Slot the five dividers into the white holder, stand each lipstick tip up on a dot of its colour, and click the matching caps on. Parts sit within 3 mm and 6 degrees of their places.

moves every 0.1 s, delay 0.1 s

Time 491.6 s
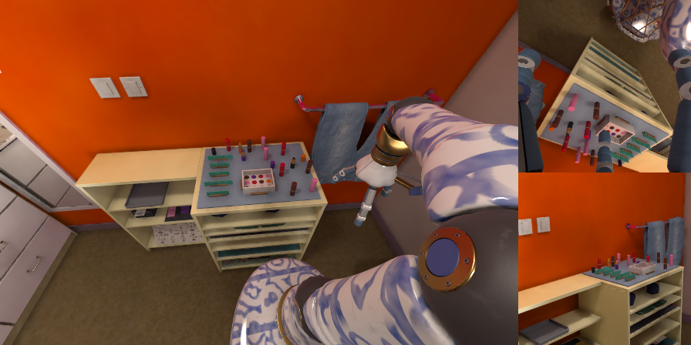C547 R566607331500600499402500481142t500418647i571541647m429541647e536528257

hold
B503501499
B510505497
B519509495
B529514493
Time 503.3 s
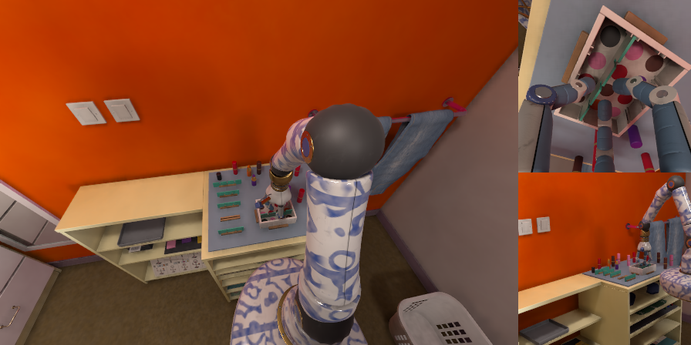C547 R513658352500600499483501598028t500477647i518511646m482511646e522534299

R473486521
R463489528
R456492533500501500500i501500500m499500500
R454493535
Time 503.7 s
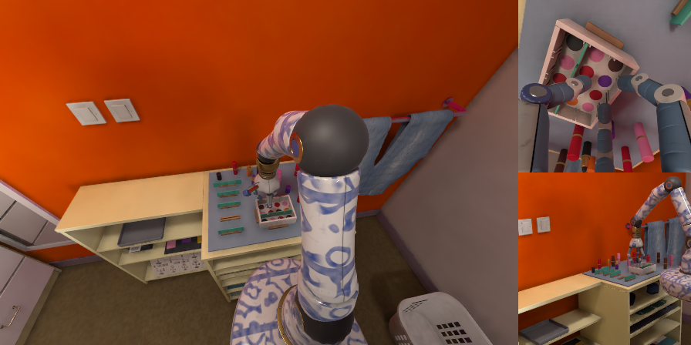C547 R500652361500600499483501598035t500474647i522513647m478513647e519535301

R454495536
R453497536
R453499536501501500500
R454500535
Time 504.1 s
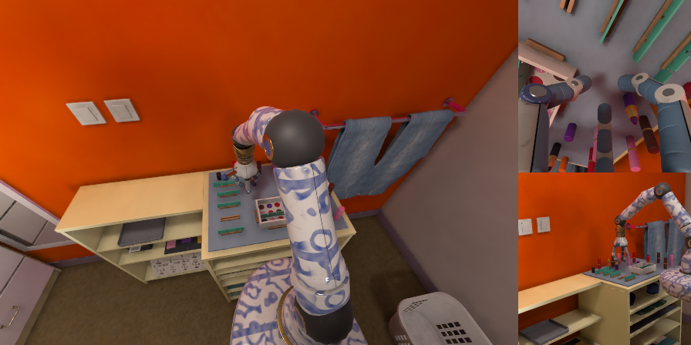C547 R478651378501600498484502599035t500474647i522513646m477513647e507545315

R455501534
R457501533
R466503526
R477504518501501501500
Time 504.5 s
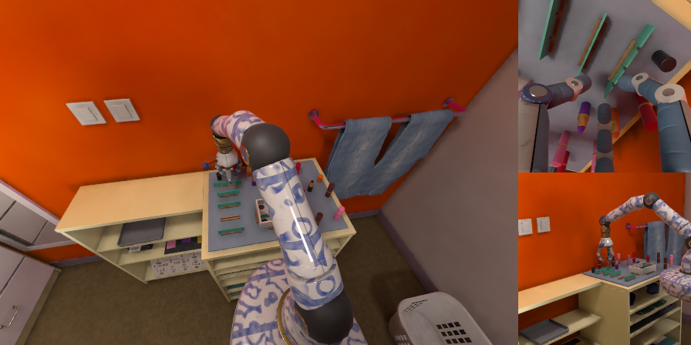C547 R462651389501600498484502599036t500474647i522513646m477513647e500556323

R488502509
R496500503501500501500
hold
hold
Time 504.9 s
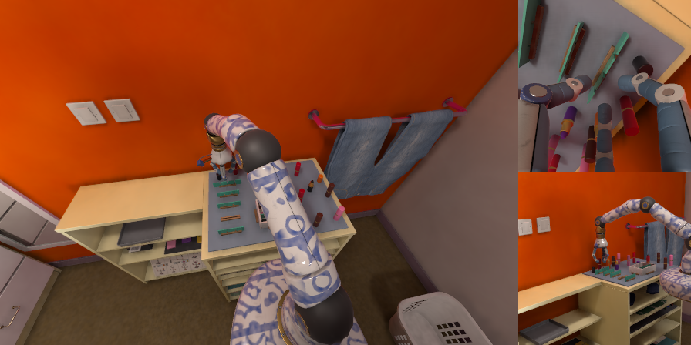C547 R458652393500600499485501599036t500474647i522513646m477513647e496562326

hold
hold
R501508501500499500500t500505500i496498500m505497500
R501517502500498500500
R501523502500498500500t500505500i496498500m505497500
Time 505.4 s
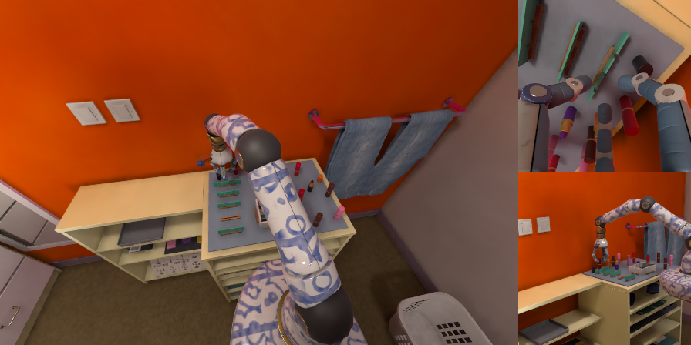C547 R458653393500600499485501599034t500476647i522512647m478513647e496562327

R501524502500498500500t500505500i496498500m505497500
R501522501t500505500i496497500m505497500
R500518500t500505500i496497500m505497500
R500511499t500505500i496497500m505497500
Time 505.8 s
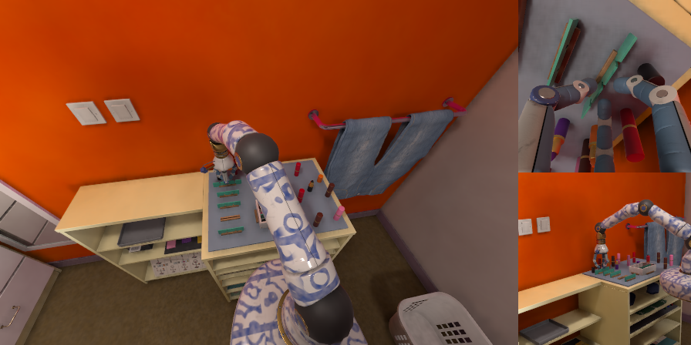C547 R458664393500600499482501598019t500483647i516509647m485508647e495567330

R500505500t500505500i496498500m505497500
R500502500t500505500i495498500m505497500
R500500500t500505500i495498500m505497499
Rt500501500i495497500m506497499
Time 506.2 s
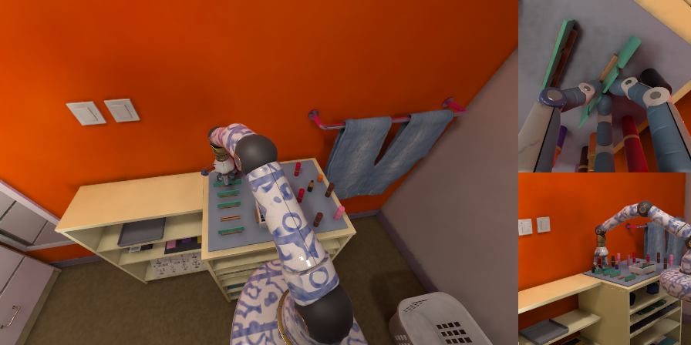C547 R458666393500600499482501598009t500489647i512507647m490506647e495567330

Rt500499500i495497500m506496499
Rt500506497i494496496m507495496
R501499500t500517491i483490488m518489487
R504492497t500526484i474485478m528484476
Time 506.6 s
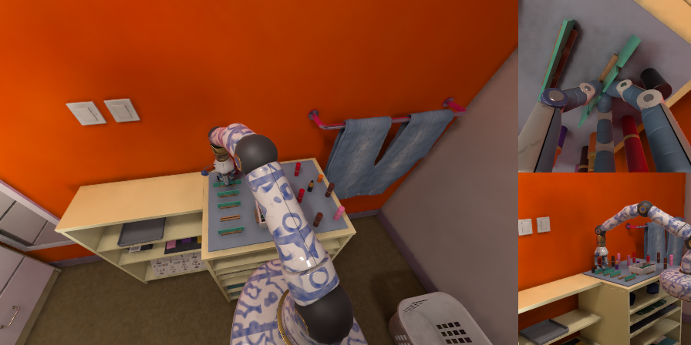C547 R458666393500600499482501598004t500489647i508505647m493504648e495567330

R509483494t500527481i473483475m529482472
R520478487t500526483m528481473
R532477480i473483475
R541481473t500524484
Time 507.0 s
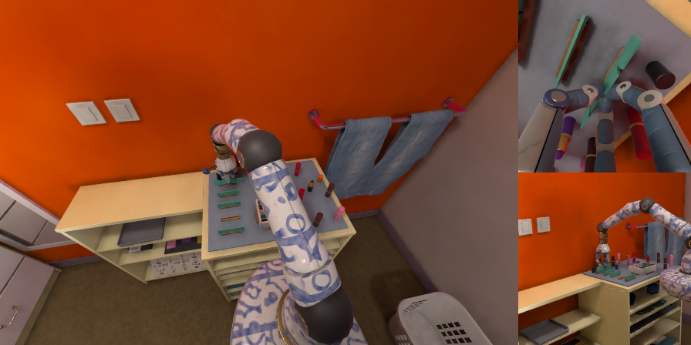C547 R462660391500600499482501598000t500492646i506505645m495505646e498561327

R545485470
R548489469
R549492469
R548495469
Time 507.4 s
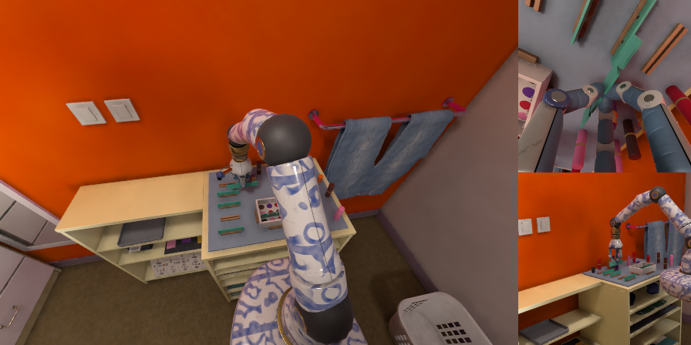C547 R480654379499600500482500598000t500492646i506505645m495505646e509546316

R548496469
R547498469
R544499471m527480474
R535502477
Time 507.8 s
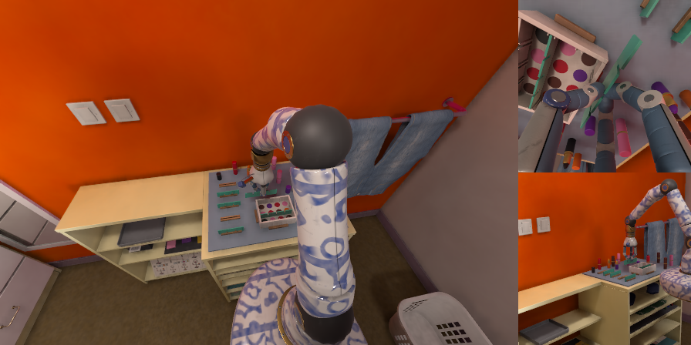C547 R502652365499600500482500598000t500492646i506505645m495505646e520536303

R525503484
R513502492
hold
hold
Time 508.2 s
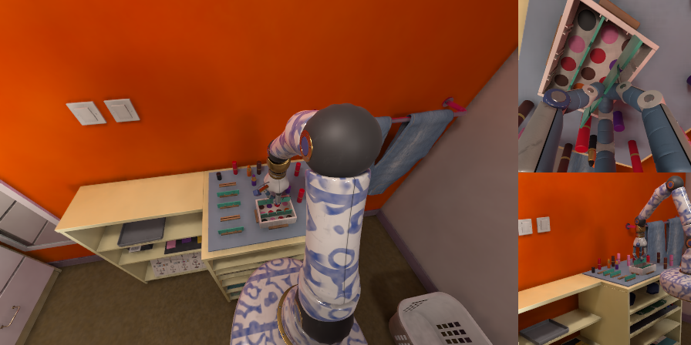C547 R511652360500600500482500598000t500492646i505505645m495505646e522534300

R500500500
Rm527479474
R500501500
R500503500500501499500
R500503500500501498500
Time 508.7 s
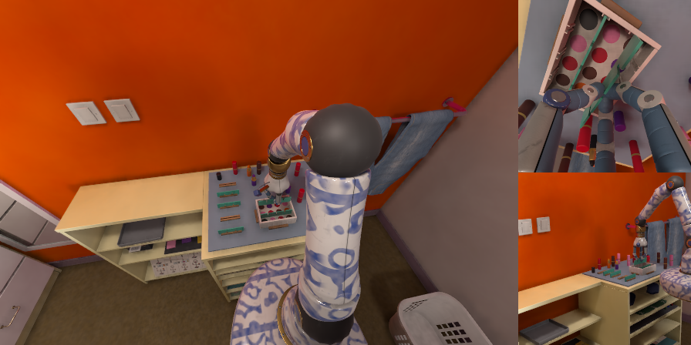C547 R511653359500600499482501598000t500492646i505505645m495505646e522534300

R500503499
R500504499
R500505500
R500506500
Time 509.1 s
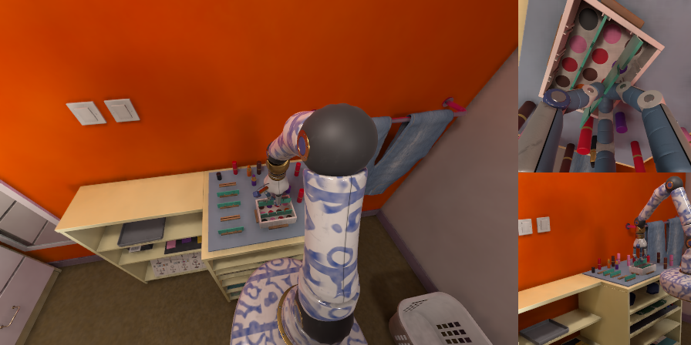C547 R511654359502600499483501599000t500492646i505505645m495505646e522535301

R500506500t501525484m526478474
R500506500
R500506500
R500506500
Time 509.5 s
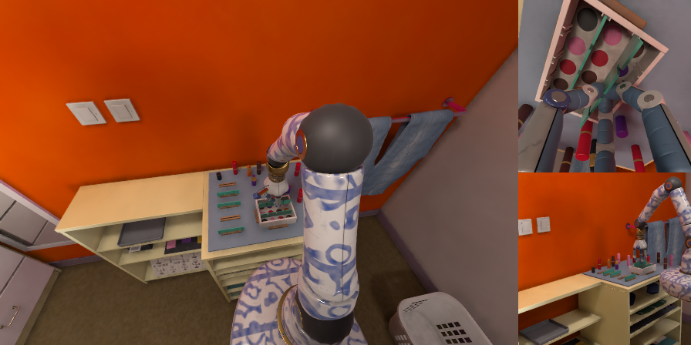C547 R511657359502600499483501599000t500492646i505505645m495504646e521536303

R500506500
R500506500
R500506500
R500506500
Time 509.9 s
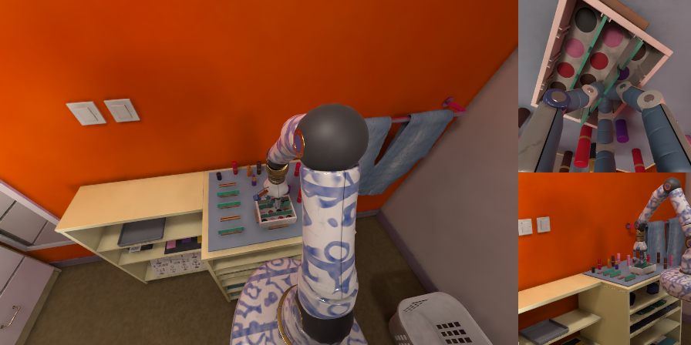C547 R511659359502600499483501599000t500492646i505505645m495504646e521537305

R500505500
R500505500
R500505500
R500504500
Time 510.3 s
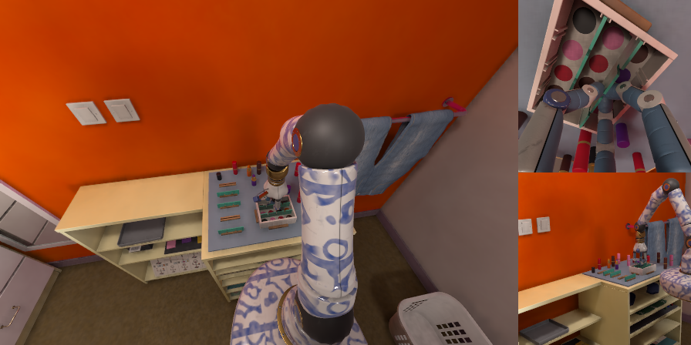C547 R511661359502600499483501599000t500492646i505505645m495504646e521537306

Rt501525483m525477474
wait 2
R501501500500501500500t501513493i485491490m514488489
Rt500501500i499500500m501500500
Rt500499500i501500500m499500500
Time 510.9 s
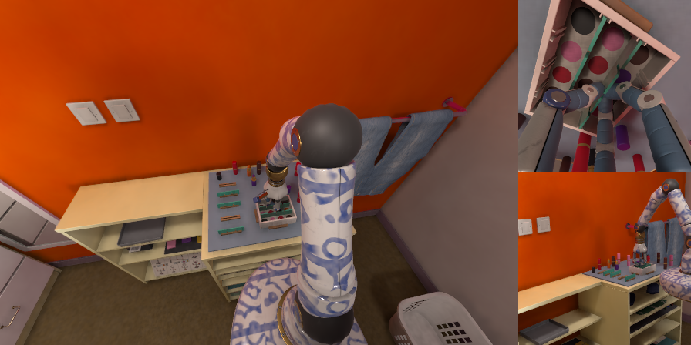C547 R512662359502600500484501599000t500491646i506505645m494505646e520538307

R500501500t500498500i501500500m499500500
Rt500498499i501500499m498500499
Rt500498499i502501499
Rt500496500m496501500
Ri502501500m496501500
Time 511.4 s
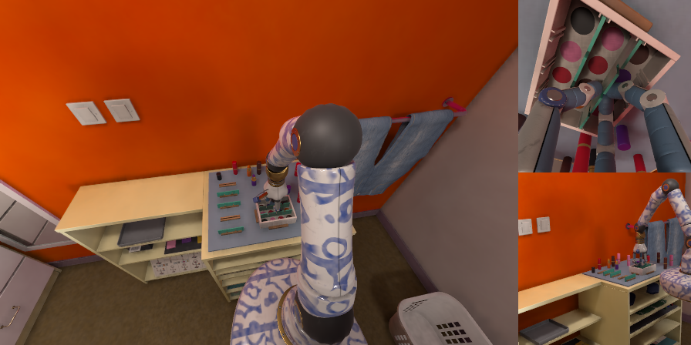C547 R511662359502600499484501599005t500488646i508506645m493506646e520538307

R500498500i503501500m494502500
R500491500t500493500i508504501m490504500
R499483500t500489500i512506501m488506500
R495481498i511505502m491505501
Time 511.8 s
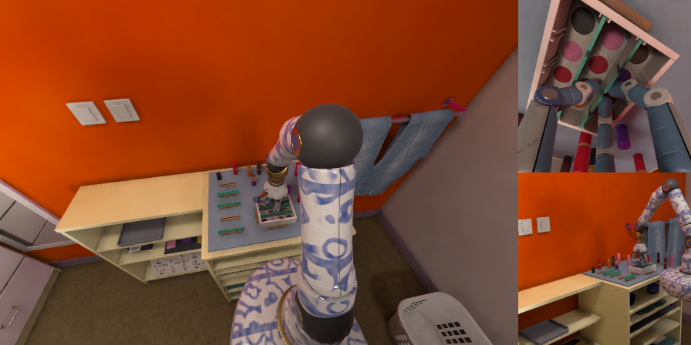C547 R511661359502600499484501599015t500484646i511508645m487508646e521537306

R488483494i507503501
R477485487
R466487480500499500500
R458490476500499501500
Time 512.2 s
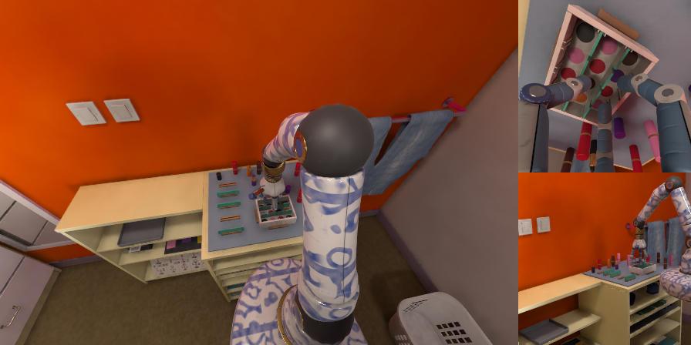C547 R506654357502600500484501599035t500474646i522513646m478513647e520534299

R456494474
R455496473
R455498473499500501500
R457499475
